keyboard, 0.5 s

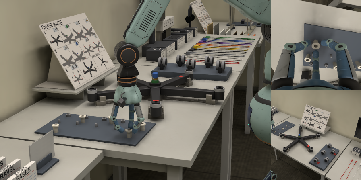R -34 539 1405, 1 100 0, -75 1 66, 33, tips 0 -24 147, 21 12 147, -21 12 147. Base. Camera 582, -1 28 96, 100 2 0

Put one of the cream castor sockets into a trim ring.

> a1 f4 w1 x27 thumb 0 8 0 index -5 -3 0 middle 6 -4 0
